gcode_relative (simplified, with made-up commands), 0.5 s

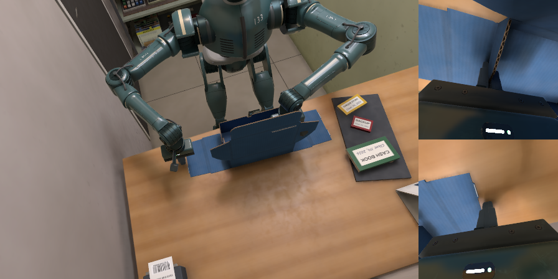R 483 -332 12, 0 -3 -100, 5 -100 3, 0. L 461 80 15, 0 1 -100, 5 -100 -1, 3. Base. Camera 960 -185 971, -49 -3 -87, 18 98 -13

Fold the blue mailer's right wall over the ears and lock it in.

T1 G91 G1 X-3.5 Y11.0 Z0.9 A-0.1 B-0.3 C-0.5 S0.0
T2 G91 G1 X0.0 Y0.0 Z0.0 A0.0 B0.0 C0.0 S0.0
